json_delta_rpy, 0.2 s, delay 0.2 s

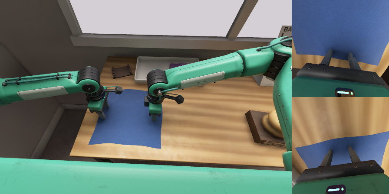R 427 -22 16, 0 1 -100, -100 4 0, 52. L 429 213 16, -1 0 -100, -100 3 1, 52. Base. Camera 129 4 535, 60 3 -80, 4 -100 0

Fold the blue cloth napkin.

{"right": {"position": {"x": -0.3, "y": -0.2, "z": -2.5}}, "left": {"position": {"x": -0.1, "y": 0.7, "z": -2.7}}}
